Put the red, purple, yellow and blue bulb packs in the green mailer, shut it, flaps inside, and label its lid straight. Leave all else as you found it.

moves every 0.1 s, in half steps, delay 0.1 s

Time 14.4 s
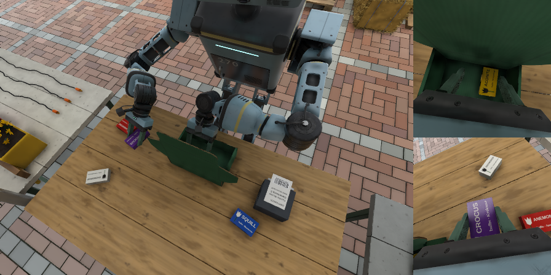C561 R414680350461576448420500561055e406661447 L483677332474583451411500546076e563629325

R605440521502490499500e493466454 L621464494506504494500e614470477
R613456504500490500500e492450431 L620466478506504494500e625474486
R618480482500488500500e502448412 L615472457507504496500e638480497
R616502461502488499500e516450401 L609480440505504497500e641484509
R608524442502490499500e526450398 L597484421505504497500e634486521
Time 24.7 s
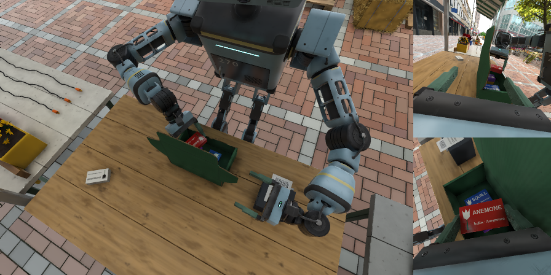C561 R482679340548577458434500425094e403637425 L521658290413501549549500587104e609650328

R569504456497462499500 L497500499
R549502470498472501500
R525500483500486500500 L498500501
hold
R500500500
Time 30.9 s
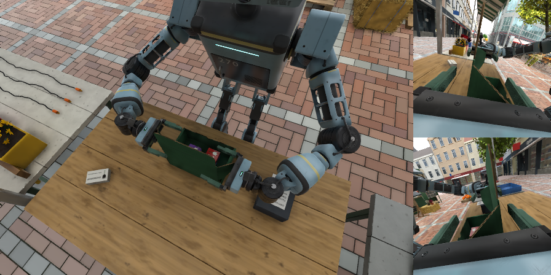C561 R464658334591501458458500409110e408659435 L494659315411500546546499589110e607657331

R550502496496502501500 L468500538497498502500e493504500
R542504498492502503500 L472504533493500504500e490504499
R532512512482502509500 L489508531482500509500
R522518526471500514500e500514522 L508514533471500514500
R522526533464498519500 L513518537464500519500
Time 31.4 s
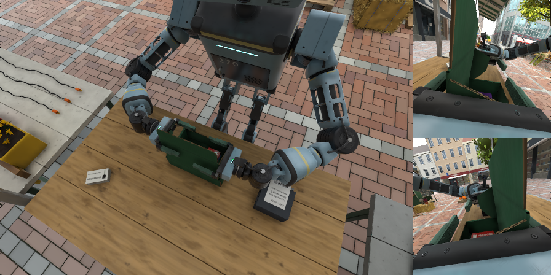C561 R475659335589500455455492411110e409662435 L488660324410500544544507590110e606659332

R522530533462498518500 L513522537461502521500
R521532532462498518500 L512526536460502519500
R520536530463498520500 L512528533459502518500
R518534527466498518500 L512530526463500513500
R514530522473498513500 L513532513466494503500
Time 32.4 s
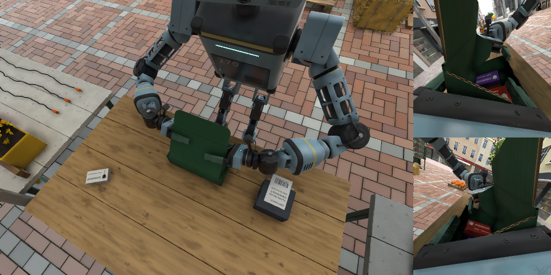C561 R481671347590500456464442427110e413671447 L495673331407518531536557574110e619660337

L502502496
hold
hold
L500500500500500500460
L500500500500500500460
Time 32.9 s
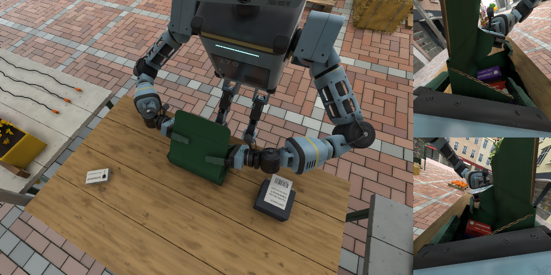C561 R480671347590500456464443426110e412671447 L496674330407523528536557574110e621658336

L500500500500500500464
hold
hold
L501502502500500500495
R500496500
R488482501
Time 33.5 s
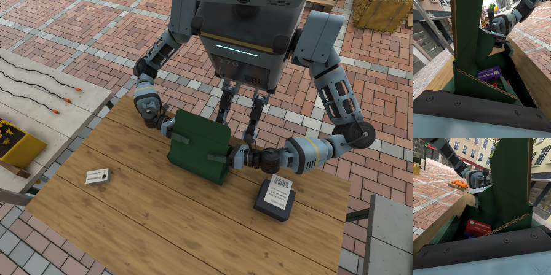C561 R480671347590500456464443426110e412671447 L496674329407522528536557574070e621658336

R478464503505502504500
R478442510516508513500
R485426517528512524500
R489420519533516528500e434366506
R492422517536516529500
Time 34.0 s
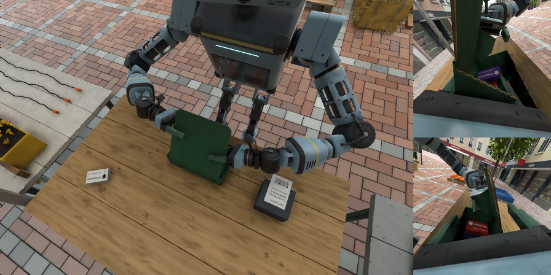C561 R476660349587514452465448422110e403658449 L496674329407522528536557574070e621658336

R497422507537516526500
R505424489535516527500
R512424471534516526500
R523424451531516525500
R531430434531516525500
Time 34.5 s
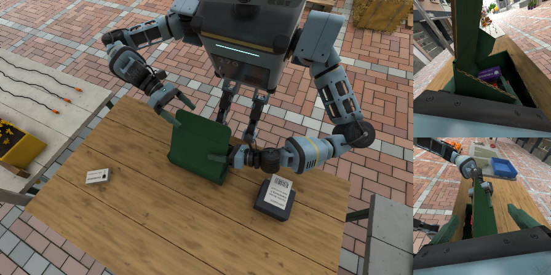C561 R476639349571550451465465413110e396628440 L496674329407522528536557574070e621658336

R539452421531516525500
R543482416531516525500
R538522424525512519500e567454405
R529548440518508512500
R518550459510506508500 L500502500
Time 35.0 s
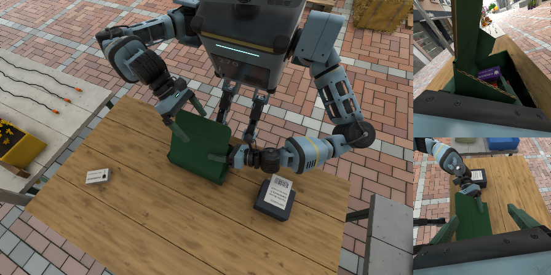C561 R486631329551576460459480411110e411608410 L496674330407522528536557574070e621658336

R511538473506504506500
R506518487
hold
hold
R501502504500500500460
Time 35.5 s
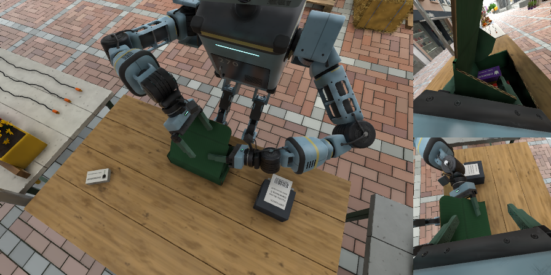C561 R489639322546581463457484411110e417609403 L496674330407522528536557574070e621658336

R506508516500500500460
R512516528498500501460
R517522537
R521522542
R522526540
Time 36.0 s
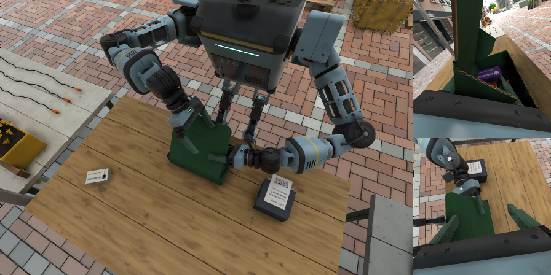C561 R491642328545581462457482412109e414610405 L496674330407522528536558574070e621658336

R521530539502500499460
R517536532503500501460
R512542526
R508546516e497514502
R504550509e497514502
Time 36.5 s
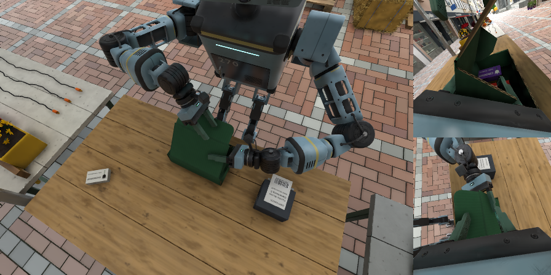C561 R496648337546580462457483411051e412612408 L496675330407522528536558573070e621658336

R499548503
R496546498
R493544490
R492540484
R489534481
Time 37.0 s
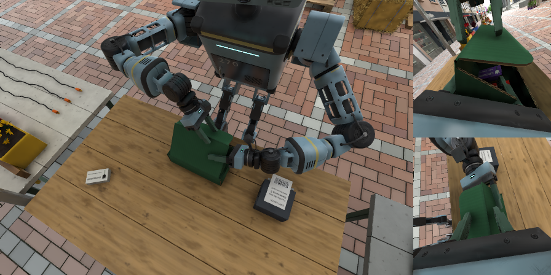C561 R496659338546580462457483411050e411617408 L496675330407522528536558573070e621658336

R487526477
R490518485
hold
hold
hold
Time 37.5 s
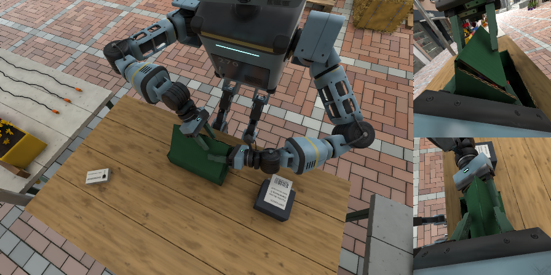C561 R495664334546581463457484411051e412620407 L496674329407522528536557574070e620658336

L501500502499500498530
hold
hold
hold
hold
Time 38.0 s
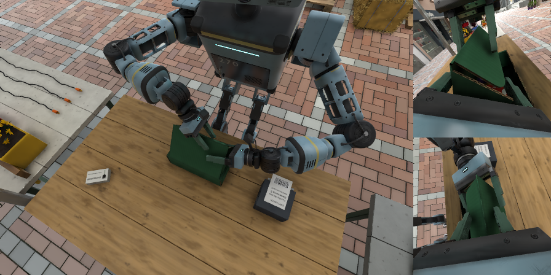C561 R495664335546581463457483411051e412620407 L496674330407523528536557574100e621658336

R497502495
L511498495
L533494488
R498502497498500501497 L562488481e549482516
R499502498498500501496 L588480473e567472525
R499502498500500500508 L598476471510498501500e575470534
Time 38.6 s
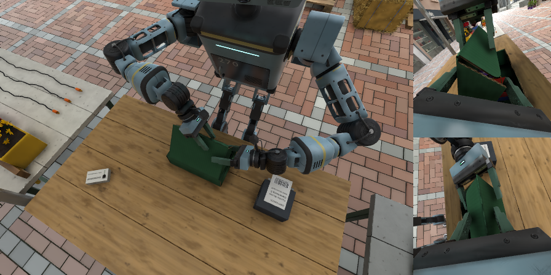C561 R495664334546581463457483411051e412620407 L503673327407523528536557574100e626656337

L595480477527494504500e572474539
L583486488542488506500
L568488493554484505500
L557490498561482505500
L552494499564480506500
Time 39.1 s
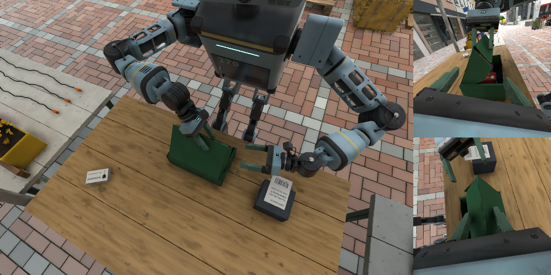C561 R495664334546581462457483411050e412620407 L527668323404513525528535589100e644649348

L552494499564480506500
L554494498563482504500
L554494498563482504500
L555494497564480506500
R500506500497500502500 L554496495562480507500
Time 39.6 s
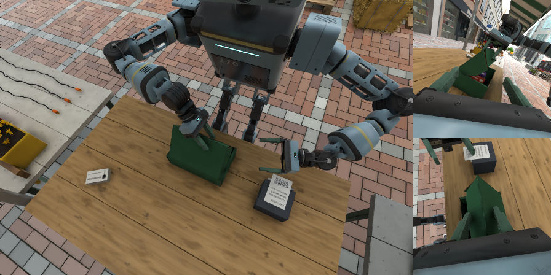C561 R495664334546581462457483411050e412620407 L541666323401498510510479597100e656641357

R502512503492500506500 L554498495562482507500
R504520509484502508500 L552500492562482507500
R507526514477502513500 L552504487563480504500
R507530517474500515500 L548508482563480504500
R507534517472500516500 L545514477564480506500
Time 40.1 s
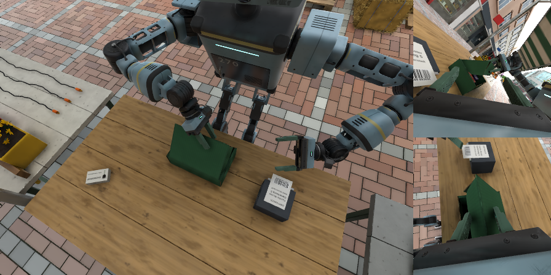C561 R496667336541578453458471414050e411621409 L556666321401493488497429571100e661623361

R507536517469500516500e499532506 L542520472562480507500e504472502
R506536516469500516500e501538504 L541526468561482505500e502480506
R505536511472500516500e504546502 L539528465561482505500
R504536509474502515500e507550503 L533530463558482504500
R502532506477502513500 L527528468547486502500
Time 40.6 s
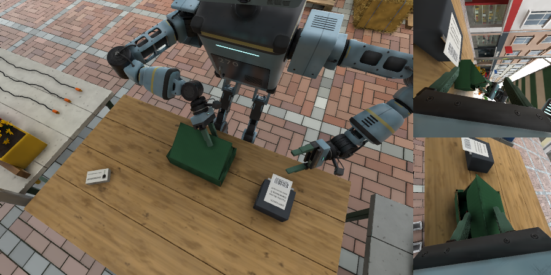C561 R498675341532568433464443426050e410630410 L567671314405500468493402519100e661615361

R501526504482500509500 L521522477534490501500
R499516503489500505500 L513514487520492501500
L506506494508496502500
hold
hold
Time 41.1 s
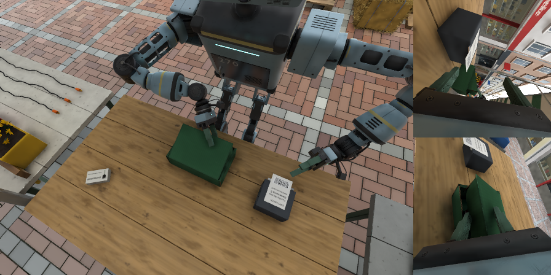C561 R499680343527559424468431435050e411638412 L572676308408508461496401491100e661613361

hold
hold
R499502498
L498500501
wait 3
R502504503508500497508 L492520496500500500460
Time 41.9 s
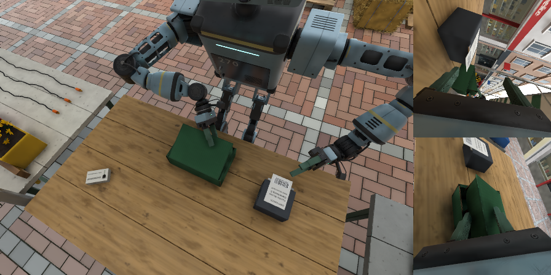C561 R499680343527559424468431435050e411638412 L572676308408508461496401491100e661614361

R506506508517500493500 L486540493500500500460
R507504510526502488500 L479548490500500500460
R509506513532500483497 L475542488500500500460
R508504512534500482500e497466492 L471526488500500500460
R506504508537500483500 L471514488501500497468
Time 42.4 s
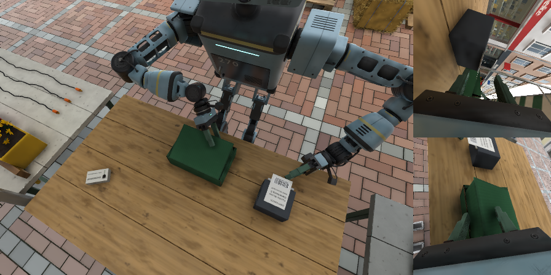C561 R500681345533570437462449423057e411635411 L567685306408507461496401491049e661627361

R506506508537500483500 L472504487
R504506507532498483500 L475500488500500500500
R504518507524498486500 L484502494
R504526507514500493500
R503530505504500499500 L500500500
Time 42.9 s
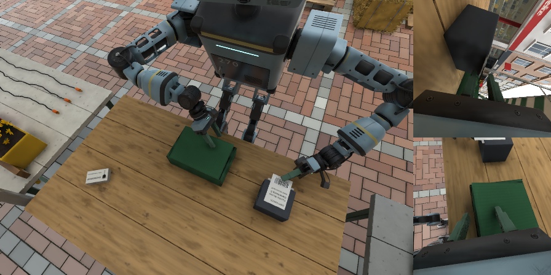C561 R501683347544579458457477413056e411629410 L561687303408508461495401491024e660635361

R502528503495500503500
R501526502489500505500e503514501
R501522502489500505500e503514501
R501514502
hold
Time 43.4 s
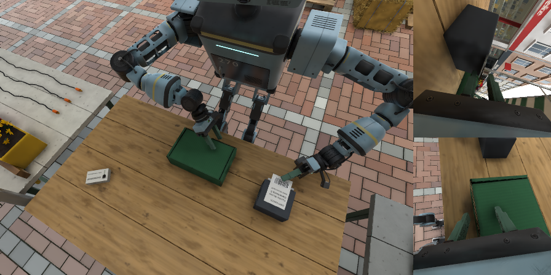C561 R501689347541578452458470414057e411633410 L561686304408508461495401491024e660635361

hold
hold
hold
L502502499
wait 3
L500500500500500500476
hold
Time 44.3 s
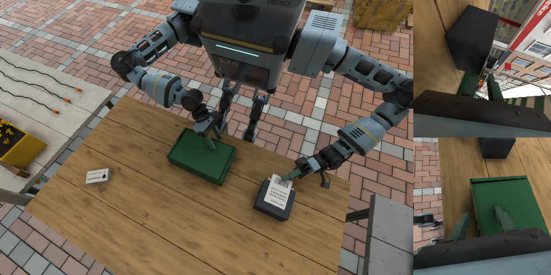C561 R501689347541577452458469415057e411634410 L562687304408508461495401491024e660635361

hold
hold
hold
hold
R500496500 L500490500
R501476502 L500468500
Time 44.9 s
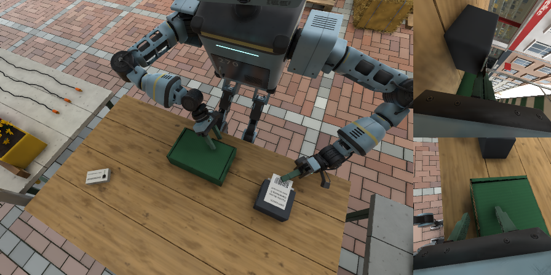C561 R501689347541577452458469415057e411634410 L562686304408508461495401491000e660635361

R497452495503504498500 L500444500
R487434487504512495500 L497430502
R473436474506522491500 L474438515
R462452461509532484500e491478511 L437460535
R458470458509534484500e492486510 L418482547
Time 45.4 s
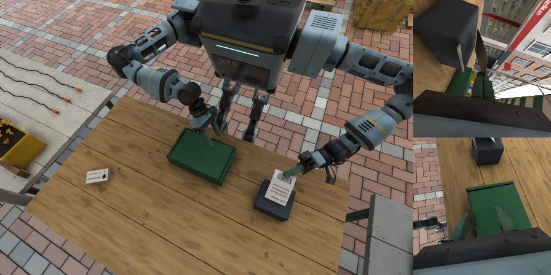C561 R499677344540578451449474418056e410627410 L559673305408508461495401491000e661623360

R464478464507528486500 L423494547
R471484471507524488500 L434498542
R475484473505524489500 L438498537500500500500
R475486473505524489500 L438500537e477560491
R473486474505522489500 L439500538e469542475
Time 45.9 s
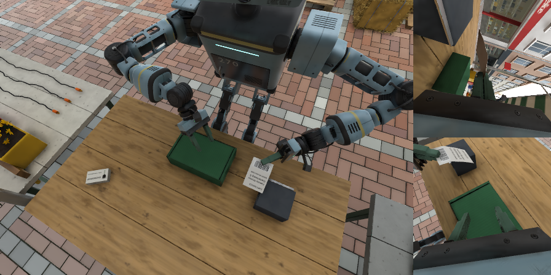C561 R490671335536577447427487433056e409626412 L540671316408508461495401490000e658640361

R473486474506520491500 L438500537e463534467
R476486475506520491500 L436502538502500499500
R481488479504516492500 L436502540
R484494484503514493500 L434502542
R487494487502512496500 L432500543
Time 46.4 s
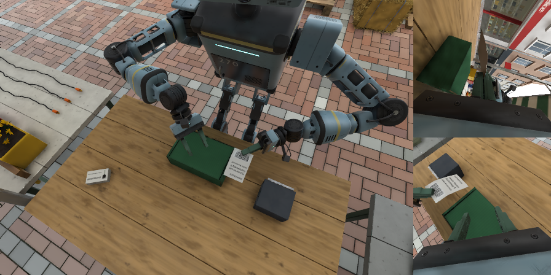C561 R483667328532577445415498447056e409625412 L523672326408509461495401489000e648651353

R493496493 L430502542501500497500
L428502543
L423504547
L417504553
L420502549
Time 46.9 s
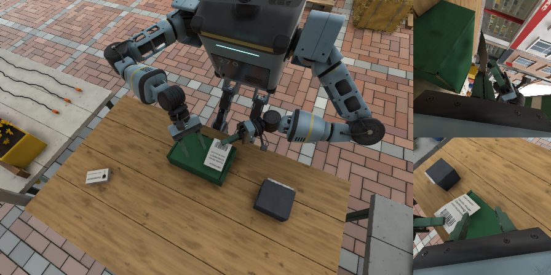C561 R482666327531577444412500452056e409625412 L503672338409510460494401488000e625655337

L437502539502500499500e398498467
L459502525e432496481
L482502512
hold
hold
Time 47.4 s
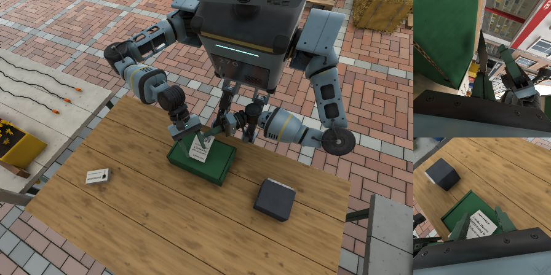C561 R481666327531577444413499452056e409625412 L489673346409510460494401488000e603655329

hold
R498520501502500499460 L499512498e495494496
R498540501502500499460 L501524497e488488493
R498552501500500500460 L502530496500498500500e486488493
R498552501498500501460 L502532496e487492494
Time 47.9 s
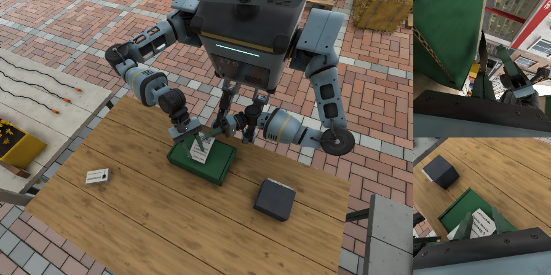C561 R481671327531577444413500451035e409627412 L489676346409510460494401488000e602654328

R498550501500500500472 L501530497e492500498
R497546499 L501526497
R500538500 L501516497
R500530500 L500506500
R500526500e501508502
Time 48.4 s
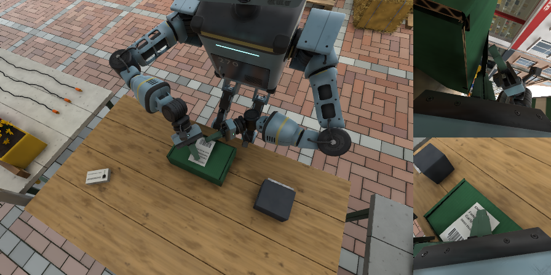C561 R481683327531577444413500451000e409634413 L489682345409510459494401487000e601654328

R500524500
R500516500
hold
hold
L500500500500500500512
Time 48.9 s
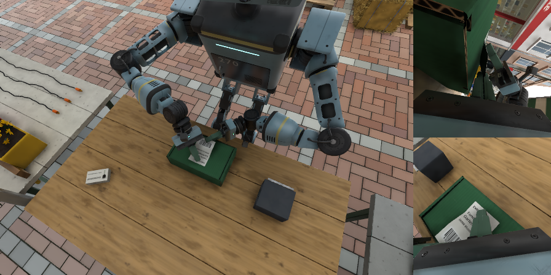C561 R481686327531576443413500451000e410635413 L489682345409510459494401487000e601654328

hold
hold
R500514500503500501500
L503500501
R500510500 L514498510
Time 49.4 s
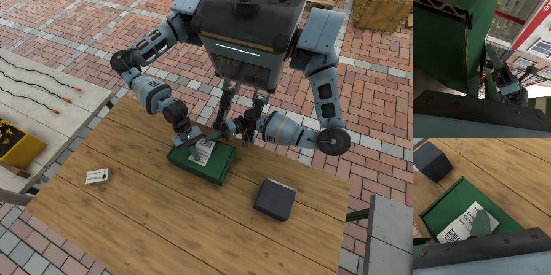C561 R481686327532576443413500451000e410635413 L489682345409510459494401487013e601654328

R498508501 L531496521500502500500
L545494528500506500500
R498506501 L554490517500510500500
R501498504 L558484500500520500500
R504488514 L560476486500528500500
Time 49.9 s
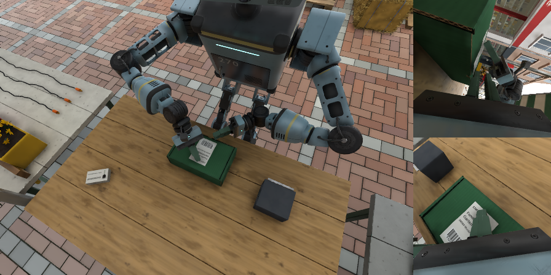C561 R481686327532576444413500451000e410635413 L499681350407510464493401488013e609653329

R514486529 L563472479500532500500
R519494540 L563474482500532500500
R516506531 L552482484500528500500
R506510513 L537486487500522500500
R502514503 L531488489502518499500
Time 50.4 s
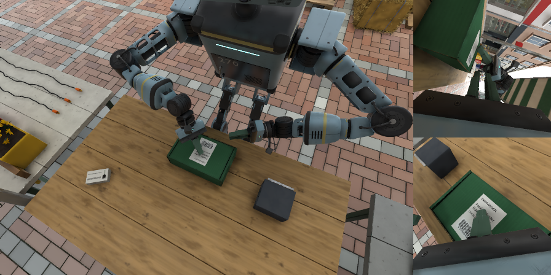C561 R485685334531577444413500451000e408636415 L515674345401510490491401490013e636638336

R502512503 L531488489501516497500
R502508503 L531488489499516498500
L531490489500514500500
L529490490500514500500
L529488490500516500500
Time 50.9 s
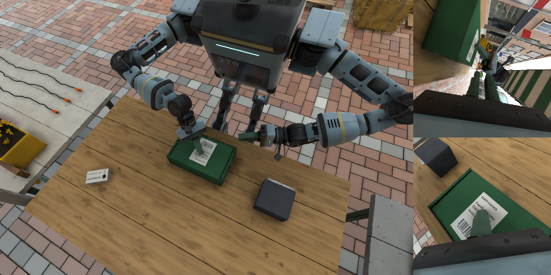C561 R485686334531576443413500451000e408637416 L523671343401511504489401492013e645630342

R503502505 L532488491500518500500
R505492511e497488499 L537486490502520499500e515472512
R512488526 L531490492502516499500
R519490540 L515496497
R521504542
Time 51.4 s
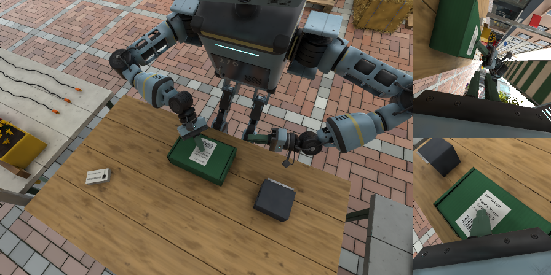C561 R487684338531577444413500451000e408636416 L531667340402511518488401493013e649622345

R512516526
R505520511
hold
R501502502
R501492502
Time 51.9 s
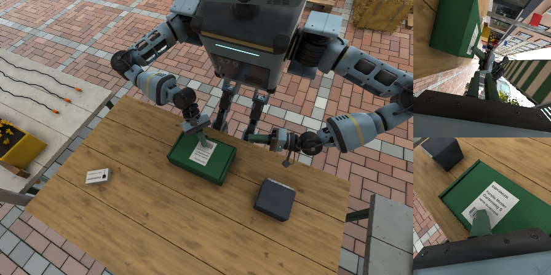C561 R489686343531576443413500451000e407639418 L531667340402511519488401493013e649622345

R501478502
R501464497e496472493
R499470498
R500484500
hold
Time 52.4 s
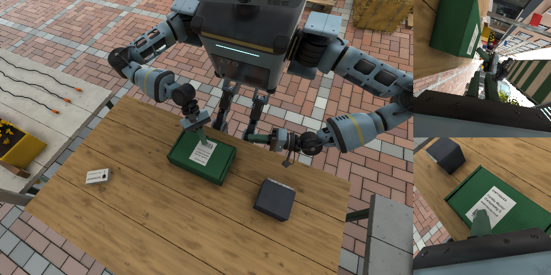C561 R489680343531577444413500451000e407634417 L531667340402511519488401493013e649622345

hold
hold
R482490509500500500540 L500500500500500500540
R460478519500500500540 L500500500500500500540
R436464530500500500540 L500500500500500500540
R423458539500500500540e459462583 L500500500500500500540
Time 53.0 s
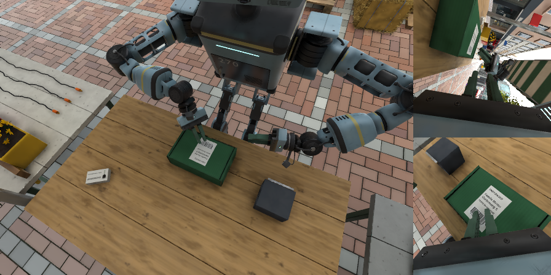C561 R485678345531577444413500451020e404632421 L531667340402511519488401493028e649622345

R418454540500500500540e460458592 L500500500500500500538
R422456538500498500531e469464590
R437466532e479476574
R457476522500500500500e488484551
R479490512
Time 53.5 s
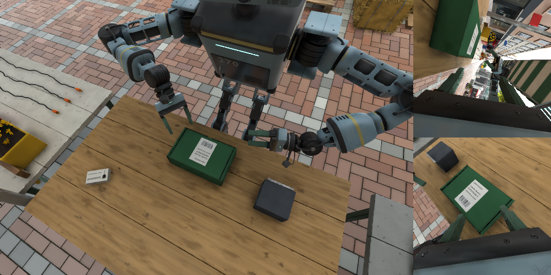C561 R465666355532576444413500451080e395623443 L531667340402511519488401493080e649622345

R492496503
hold
hold
hold
hold
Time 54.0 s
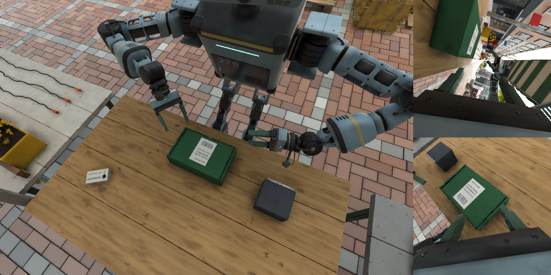C561 R462665356532577444413500451080e394622447 L531667340402511519488401493080e649622345

hold
hold
hold
hold
hold
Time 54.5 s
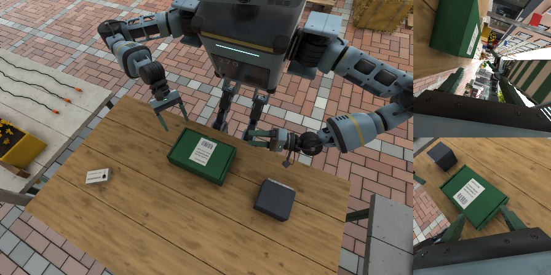C561 R462665356532577444413500451080e394622447 L531667340402511519488401493080e649622345

done
